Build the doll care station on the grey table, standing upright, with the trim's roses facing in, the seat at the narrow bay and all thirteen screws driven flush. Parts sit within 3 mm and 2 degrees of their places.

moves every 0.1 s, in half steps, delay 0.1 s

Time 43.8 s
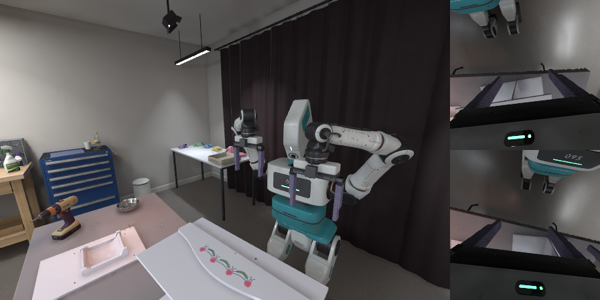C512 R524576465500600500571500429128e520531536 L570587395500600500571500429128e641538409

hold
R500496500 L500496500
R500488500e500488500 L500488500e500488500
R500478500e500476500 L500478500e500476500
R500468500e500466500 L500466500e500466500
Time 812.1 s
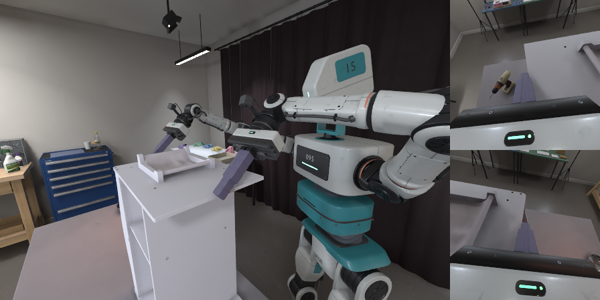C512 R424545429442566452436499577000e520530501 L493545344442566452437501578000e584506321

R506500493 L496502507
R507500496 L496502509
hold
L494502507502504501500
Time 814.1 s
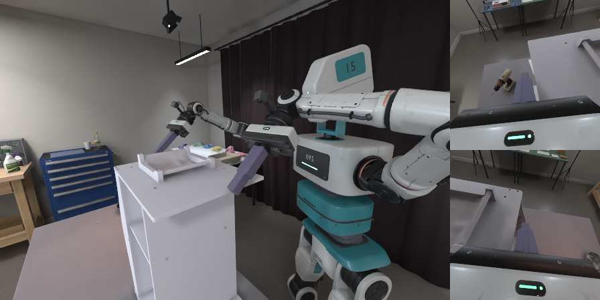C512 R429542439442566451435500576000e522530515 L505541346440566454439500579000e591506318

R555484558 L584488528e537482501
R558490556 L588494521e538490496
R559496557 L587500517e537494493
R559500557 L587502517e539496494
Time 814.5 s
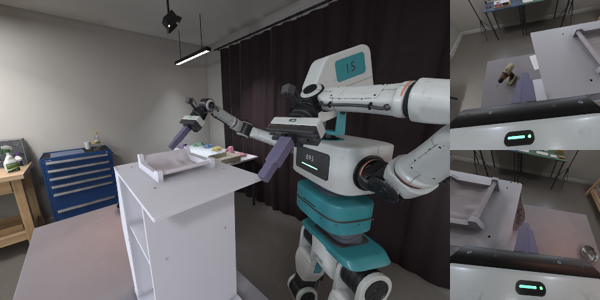C512 R440539450442566451435500576000e527531527 L521539352440565454439500579000e597503317

R558500556 L585502516e538494498
R558500556 L575500513
R558500555 L560500509
R550502546 L534502505
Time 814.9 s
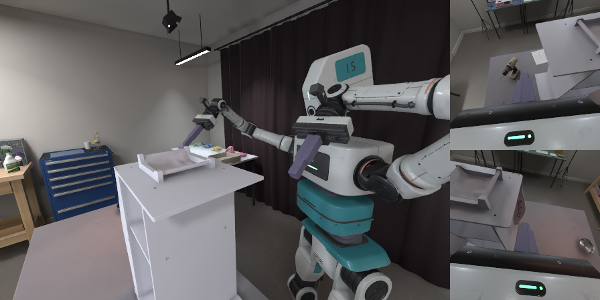C512 R454538464442566451435500576000e538535545 L540539355440565454439500579000e607502316

R538502535
R520500520
hold
hold
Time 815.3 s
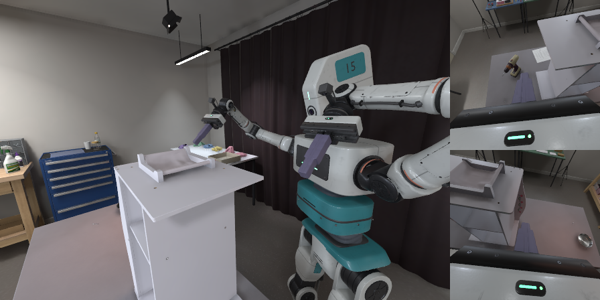C512 R461539471442566451435500576000e543537549 L543539356440566454439500579000e607502316

hold
hold
E502501
E516508
E543521
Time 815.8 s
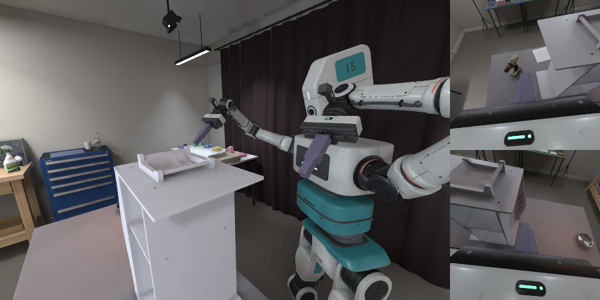C512 R461539471443566451435500576000e542536549 L543539356441566454439500579000e607502316

E576538
E607554
E630565
E642571
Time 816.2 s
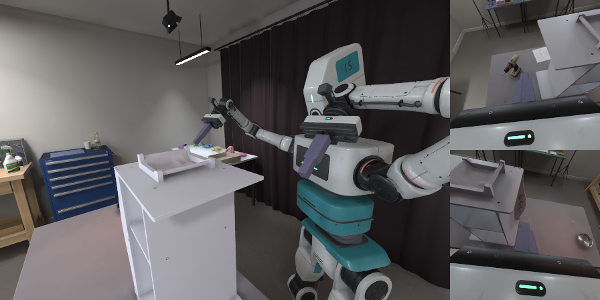C512 R461539471443566451435500576000e542536549 L543539356441566454439500579000e607502316

E641570
E627563
E601550
E567533
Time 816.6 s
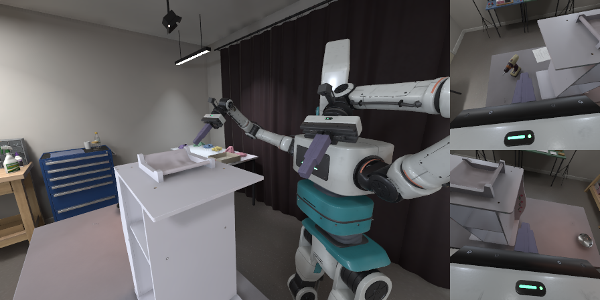C512 R461539471443566451435500576000e542536549 L543539356441566454439500579000e607502316

hold
hold
hold
hold
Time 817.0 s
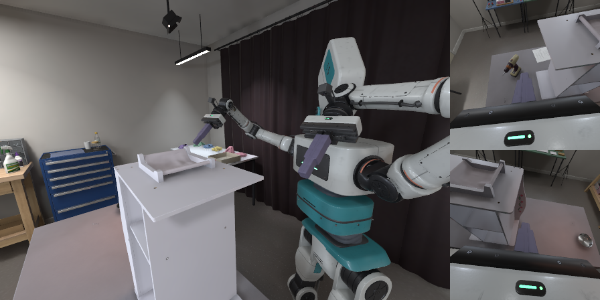C512 R461539471443566451435500576000e542536549 L543539356440566454439500579000e607502316

hold
hold
L500502498502500498524
L492514483512496487500
L484530464525494474500
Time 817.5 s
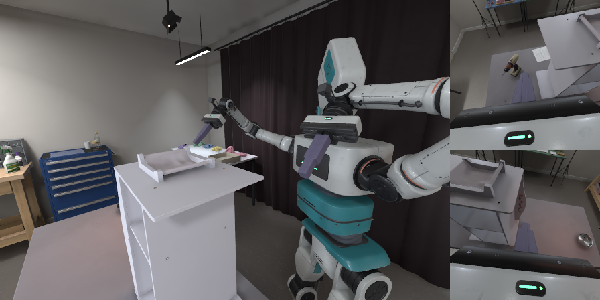C512 R461538471443566451435500576000e542536549 L543540354444570456438500578000e607504315

L479548439537492462500
L479558419542490457500
L481564408544490456500
L484570401545492460500
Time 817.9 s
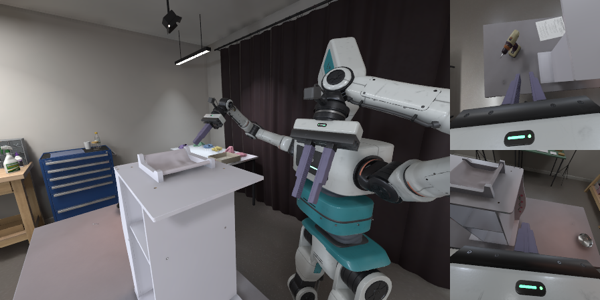C512 R461539471443566451435500576000e542536549 L538552338472594479432496573024e606520305

L486574401544494466500e511562473
L490578402541498471500e509550482
L497582409536502474500e501546485
R500500500 L507590415534504477500e496538489
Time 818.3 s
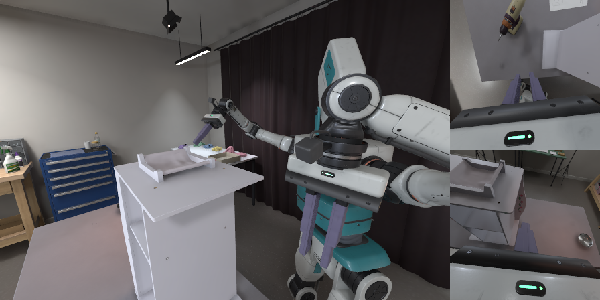C512 R461539471443566451435500576000e542536549 L536569317496599510429490570024e607532300

L518600427532504475500
L526608439530506476500
L530616455528506476500
L530620467524502479500
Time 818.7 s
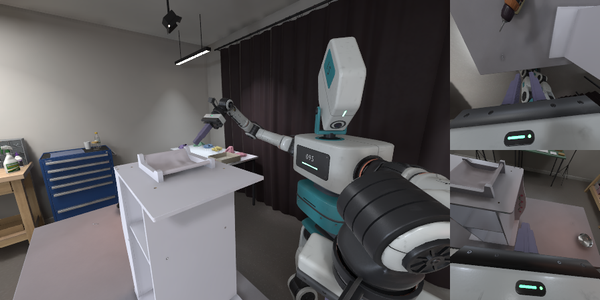C512 R461539471443566451435500576000e542536549 L541589305513594532429487570024e605537299

L530624477519498482500
L532624485515496485500
L536624488513494485500e478534502
L543622491509492486500e480532502
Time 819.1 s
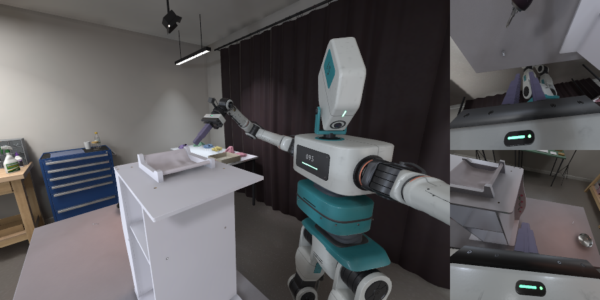C512 R461539471443566451435500576000e542536549 L549620300527584547426487566024e597547299

L554620493505490485500e490540500
Re500500500 L562616493503490483500e496550501
L564604495501490484500
L562588495499492486500
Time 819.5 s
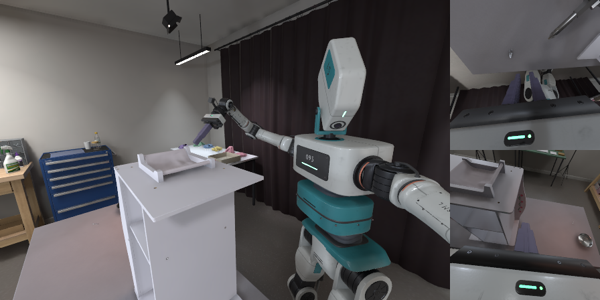C512 R461539471443566451435500576000e542536549 L560643299533579552421493560024e595555299

L553568497498494490500
L538550496496496493500
L520526498e506518499
hold
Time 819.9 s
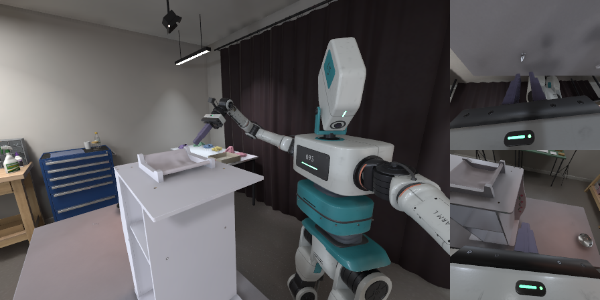C512 R461539471443566451435500576000e542536549 L571656298537577553418500557024e595562300

L500500500500500500500
hold
L500500500
hold
hold
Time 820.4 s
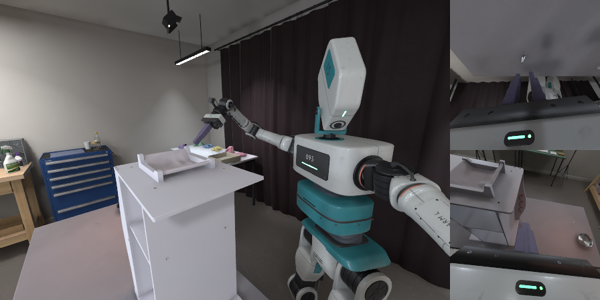C512 R461539471443566451435500576000e542536549 L571657298537577553418500557024e596563300

L507502474489504508476
L513506446477508519500
L515510434469512529500
L507512437464516534500
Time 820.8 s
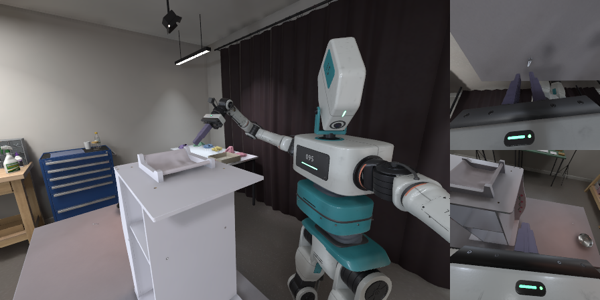C512 R461539471443566451435500576000e542536549 L573658289529587539421498562019e606559297

L484514471460518535500
L462514512460516535500
L452510536464514532500
L456508542469514527500
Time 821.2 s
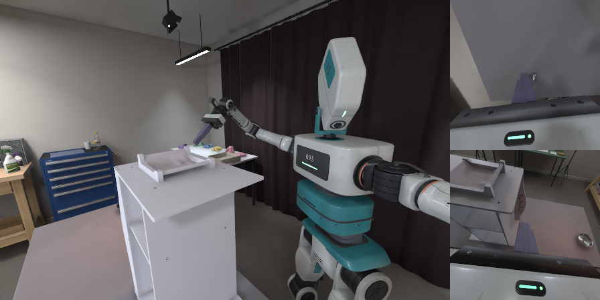C512 R461539471443566451435500576000e542536549 L567661288508599509430499571000e624556297

L465506536478512521500
L475504528485508515500
L487502517492504510500
hold
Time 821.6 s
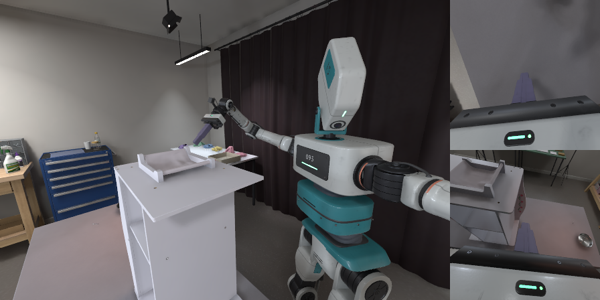C512 R461539471443566451435500576000e542536549 L561662294496600496434500576000e628555298

hold
hold
hold
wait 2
L500518500
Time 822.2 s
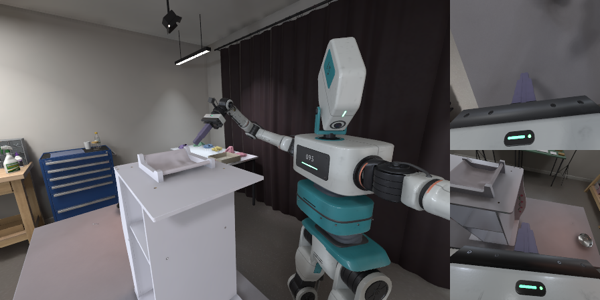C512 R461539471443566451435500576000e542536549 L561662294495600496435500576000e628555298

L500538500
L500546498
L502542500
L500530500
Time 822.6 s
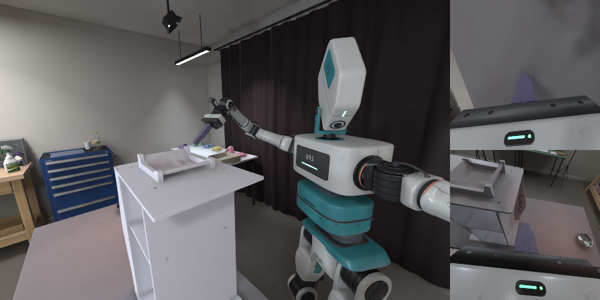C512 R461539471443566451435500576000e542536549 L561669294496600496435500576000e623556297

L502520500
L503514504
L505510505
L510504510
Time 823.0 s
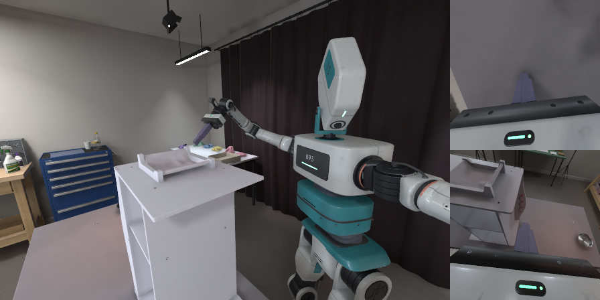C512 R461539471443566451435500576000e542536549 L561674295496600496435500576000e621557297

L515502513
L517500515
L519500514
L517500515
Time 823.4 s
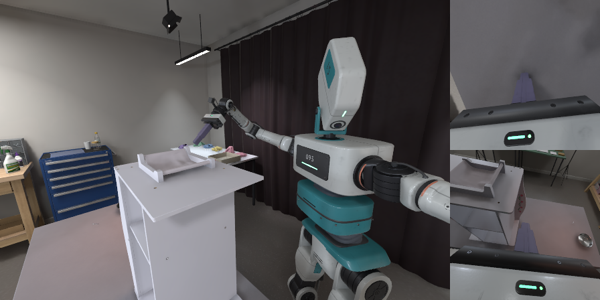C512 R461539471443566451435500576000e542536549 L564674297495600496435500576000e623557297

L517500515
L517500515
L517500515
L517500515
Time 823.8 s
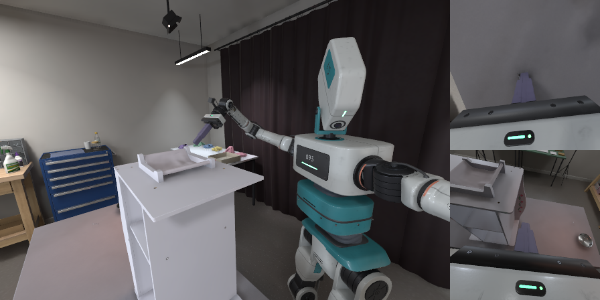C512 R461539471443566451435500576000e542536549 L568674301495600496435500576000e627556298

L517498515
L515486511
L510468510
L505450505
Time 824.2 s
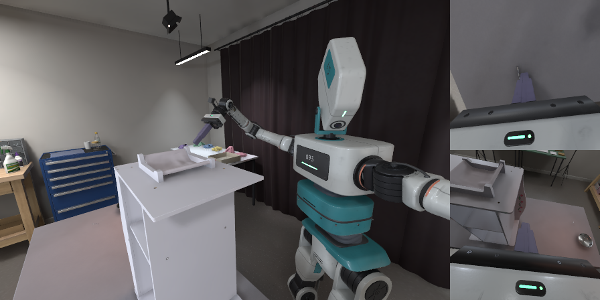C512 R461539471443566451435500576000e542536549 L572672304495600496435500576000e632555299

L502440502
L500438500
L500446500
L500470500
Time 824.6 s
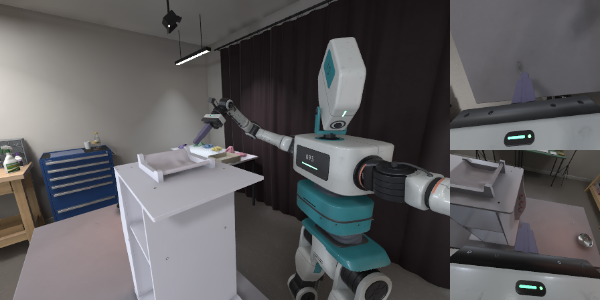C512 R461539471443566451435500576000e542536549 L572661304495600496435500576000e639553300

L500492500
hold
hold
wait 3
L498502490506500491524
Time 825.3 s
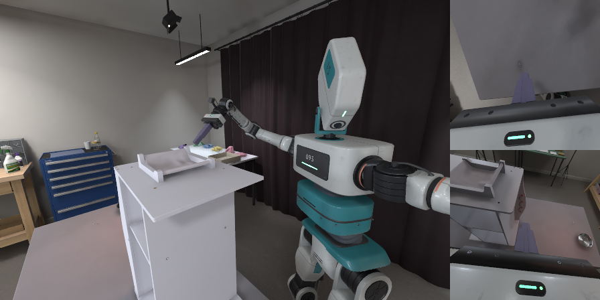C512 R461539471443566451435500576000e542536549 L572657304495600496435500576000e641553301

L496504482514500481500
L493506477520500478500
L495506476520500478500
L496504480515500483500
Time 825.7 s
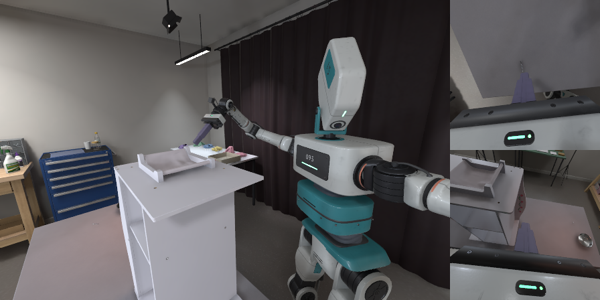C512 R461539471443566451435500576000e542536549 L571658300509599507435500576012e630555298

L497502486512500487500
L498500492507500493500
L500500498
hold
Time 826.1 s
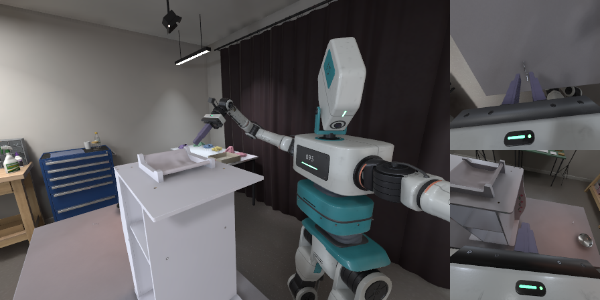C512 R461539471443566451435500576000e542536549 L571658298517597515435500576024e624556297

hold
hold
hold
hold
L500522500505500493500
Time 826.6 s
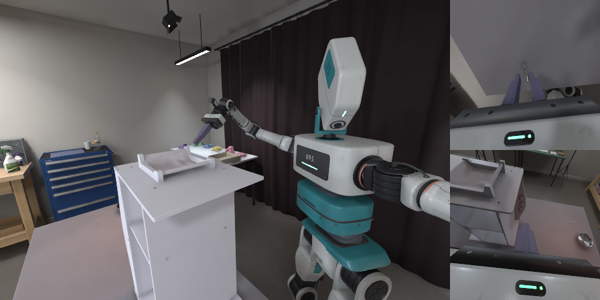C512 R461539471443566451435500576000e542536549 L571658298517597515435500576024e624556297

L500544498511500485500
L500552498513500485500
L502548500512500487500
L502538500507500493500
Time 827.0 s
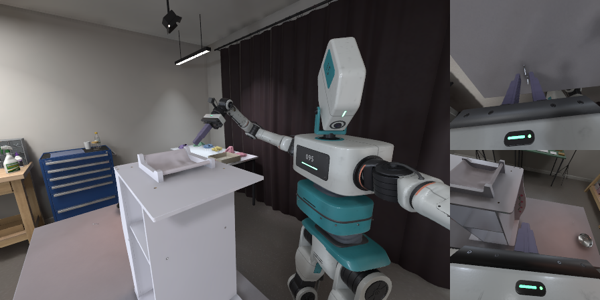C512 R461539471443566451435500576000e542536549 L571667297526594522435500576024e614558297

L500530500e470510502
L500524500e482502502
L498516498
L500508500
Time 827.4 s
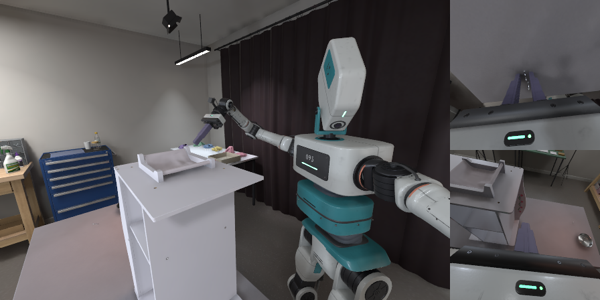C512 R461539471443566451435500576000e542536549 L571673297528593524435500576024e606561298

L500506500500500500476
hold
hold
hold
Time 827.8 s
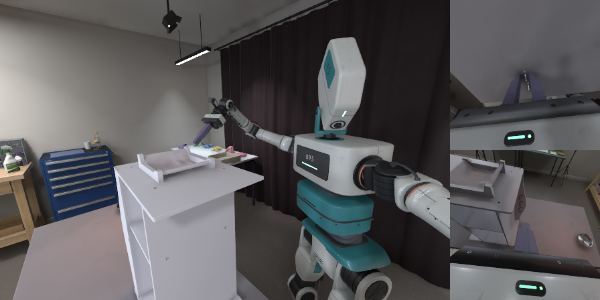C512 R461539471443566451435500576000e542536549 L571673297528593524435500576020e606561298

hold
hold
hold
hold
R512524491500508492500 L505474503
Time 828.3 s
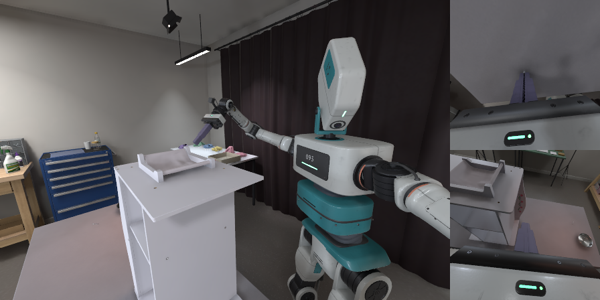C512 R461539471443566451435500576000e542536549 L570673298528593524435500576002e606561298

R527552484500518482500 L504440509498500500500
R541574479501524473500 L494412532499502504500
R548588476501528467500 L491398555499504504500
R551596471503530465500e485496485 L489394566497504505500
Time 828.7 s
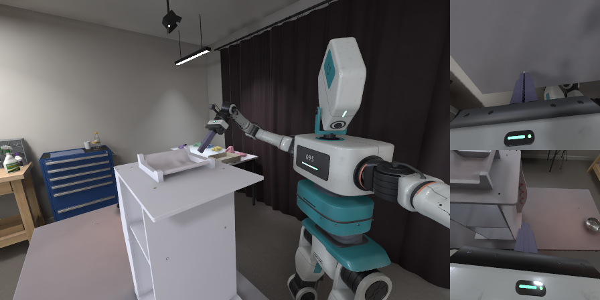C512 R468551467447575459447509584000e542537549 L570659302526594523435500576002e614557297

R555598470503530463500e482498481 L488396572497504505500
R555594470501532463500e479502480 L488398578497506505500
R555596470501532463500 L488400580497506507500
R555596470503530463500 L487404584497506507500
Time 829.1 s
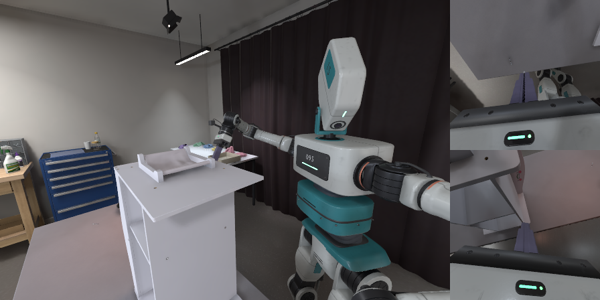C512 R480572461461588471473519594000e538537545 L567636318522596518439499579002e625555297

R557596470503530463500 L486408589497506507500
R557594470501532465500 L484410591497506507500
R557592470501532465500 L485412595497508507500
R557590468501530465500 L483416597497508507500
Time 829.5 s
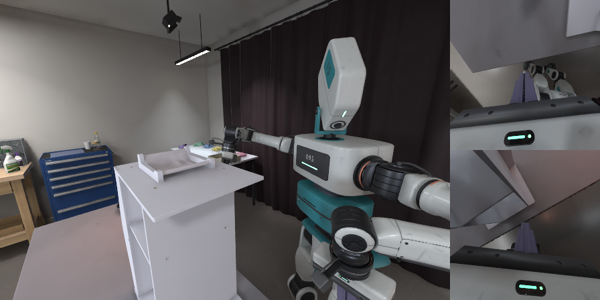C512 R494596453483597480505521598000e530542537 L564614340516598513443498582002e620552297

R557592468501530463500e475526468 L483420597497506507500e421466504
R559592467501532463500e477530470 L484420599497506507500e410452510
R559590467501532465500e479540470 L484418601496508509500
R556588466501530465500 L482418602496508509500
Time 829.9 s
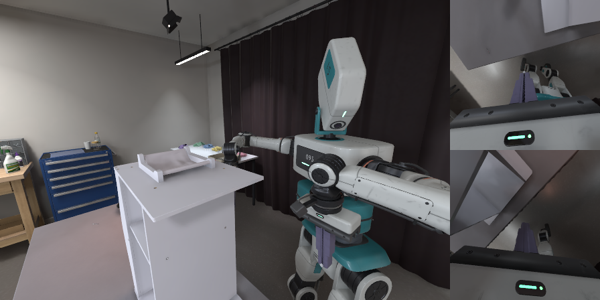C512 R507616446506598483533514593000e525549530 L560596361510599508448499585002e601542299

R554586466499528467500 L483420597497508507500
R547576470500526471500 L484424589499506506500
R542564475501524473500 L488430580499506506500
R533548481500518480500 L490444561499504504500
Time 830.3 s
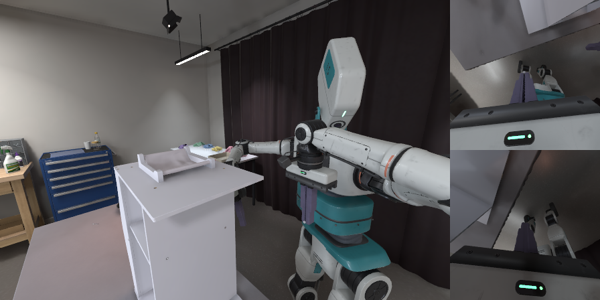C512 R518633439525595480553503585000e522559524 L557580380504600504452498588002e582528309

R523536485500512488500 L492460542499502504500
R512520491501506494500 L497478523500502502500
R504506497500502498500
hold
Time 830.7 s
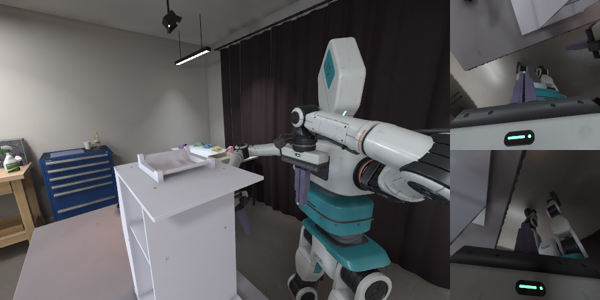C512 R521638437530593479558500581000e522563523 L556574386503600503453498588002e577523314

hold
hold
B496500506
B488500515
B479500527
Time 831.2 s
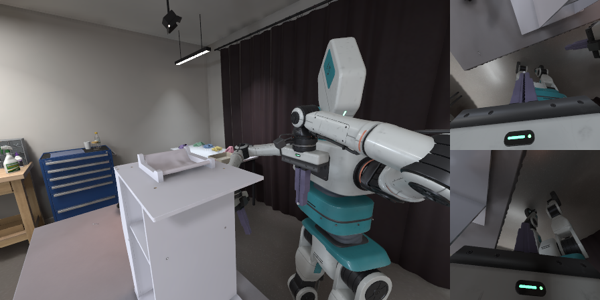C512 R522638437531593479557500582000e523563521 L557574386503600504452498588002e582523313

B471499537
R502498498 B465498547
L502500500 B458498555
B452497562
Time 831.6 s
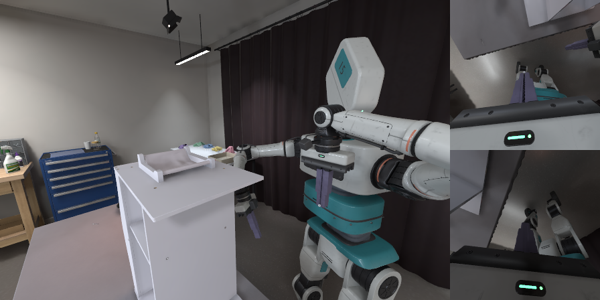C512 R535638428533593483546500589000e526563511 L577574382502600504442498581002e613523313

B448497568
B445496573
R500500500 L500500500 B443496577
B441496578
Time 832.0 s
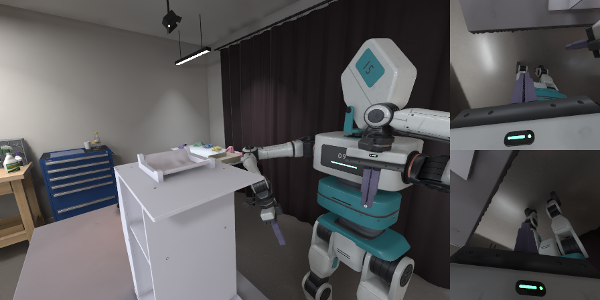C512 R561638417536593490527500596000e535563496 L612574381501600505426498567002e664523323

B441496577
B443496575
B445496573
B449496568
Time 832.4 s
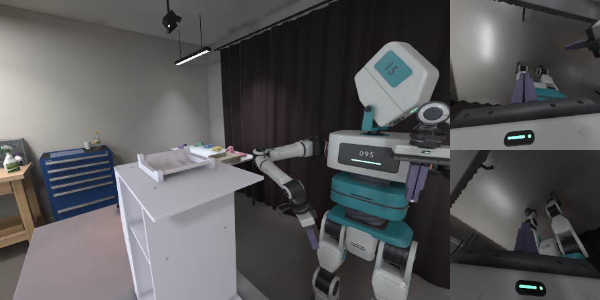C512 R592638413537593499503500600000e548563483 L650574389500600505412498548002e713523344

B454497561
B460498554
B466499545
B473499536
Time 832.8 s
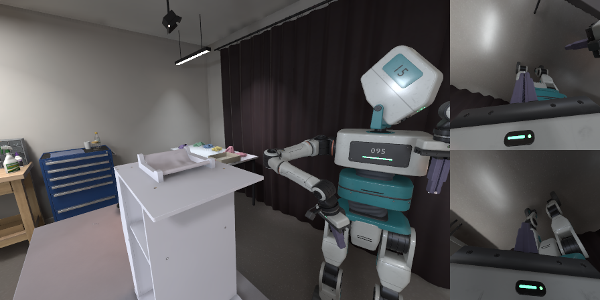C512 R616638414536593506485500599000e558563476 L677574401499600504405498531002e745523366

L497500501 B481499525
R497502501 L496500499 B489500514
B498500507
R497502500 B508500510
